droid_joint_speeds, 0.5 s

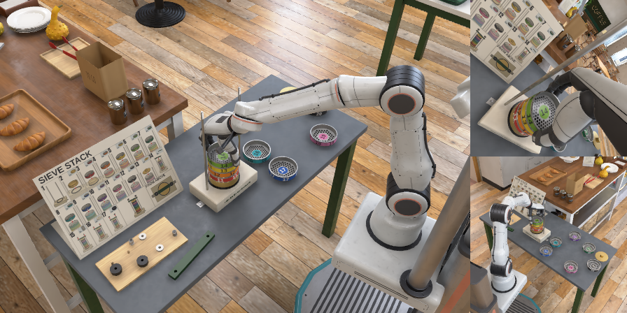R joints -17 10 109 -53 44 42, 644 91 174, -3 -16 -99, 98 -20 0, 98, tips 21 7 177, 34 126 178, 9 127 178, -14 60 80, -31 60 73. Torso joints 428. Base. Camera 7 1006 1303, 38 -59 -72, -84 -54 0

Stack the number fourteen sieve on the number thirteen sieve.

[0.00, -0.01, -0.03, 0.03, 0.05, -0.07, 0.24, -0.001, -0.035, -0.001, 0.002, 0.021, -0.001, 0.000, 0.022, 0.002, 0.000, 0.000, 0.000, 0.000, 0.000, 0.000, 0.000, 0.000, 0.000, 0.000]
